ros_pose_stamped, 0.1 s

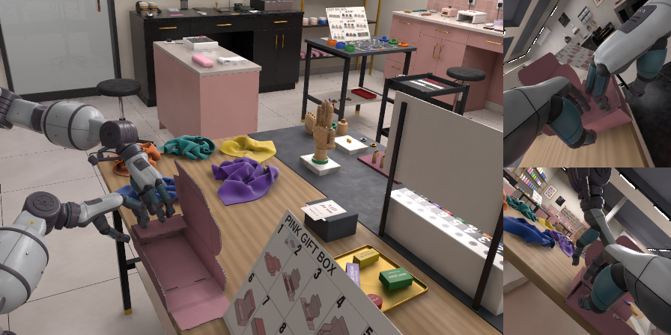R 437 33 70, 57 -5 -82, 81 19 55, 37, tips 22 30 153, 30 88 155, 6 86 154. L 518 63 88, 22 -19 -96, -23 94 -24, 45, tips 21 -25 153, 30 -91 155, 6 -91 155. Base. Camera 222 -1067 794, 42 80 -44, 89 -45 3
right_pose: {position: {x: 0.4371, y: 0.0333, z: 0.0700}, orientation: {x: 0.614, y: 0.731, z: 0.171, w: 0.245}}
right_gripper: {position: 0.0366}
right_thumb: {thumb_x: 0.0217, thumb_y: 0.0302, thumb_z: 0.1533}
right_index: {index_x: 0.0297, index_y: 0.0879, index_z: 0.1550}
right_middle: {middle_x: 0.0061, middle_y: 0.0864, middle_z: 0.1544}
left_pose: {position: {x: 0.5182, y: 0.0628, z: 0.0878}, orientation: {x: -0.128, y: 0.981, z: -0.108, w: 0.099}}
left_gripper: {position: 0.0452}
left_thumb: {thumb_x: 0.0211, thumb_y: -0.0252, thumb_z: 0.1531}
left_index: {index_x: 0.0299, index_y: -0.0908, index_z: 0.1548}
left_middle: {middle_x: 0.0056, middle_y: -0.0908, middle_z: 0.1545}
base: {forward: 0.0000, left: 0.0000, turn_left: 0.000}

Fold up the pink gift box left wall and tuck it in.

right_pose: {position: {x: 0.4367, y: 0.0327, z: 0.0631}, orientation: {x: 0.614, y: 0.735, z: 0.161, w: 0.240}}
right_gripper: {position: 0.0217}
right_thumb: {thumb_x: 0.0211, thumb_y: 0.0308, thumb_z: 0.1532}
right_index: {index_x: 0.0297, index_y: 0.0750, index_z: 0.1520}
right_middle: {middle_x: 0.0062, middle_y: 0.0865, middle_z: 0.1544}
left_pose: {position: {x: 0.5207, y: 0.0574, z: 0.0654}, orientation: {x: -0.125, y: 0.986, z: -0.063, w: 0.092}}
left_gripper: {position: 0.0427}
left_thumb: {thumb_x: 0.0210, thumb_y: -0.0267, thumb_z: 0.1531}
left_index: {index_x: 0.0299, index_y: -0.0894, index_z: 0.1548}
left_middle: {middle_x: 0.0056, middle_y: -0.0894, middle_z: 0.1545}
base: {forward: 0.0001, left: -0.0001, turn_left: 0.000}
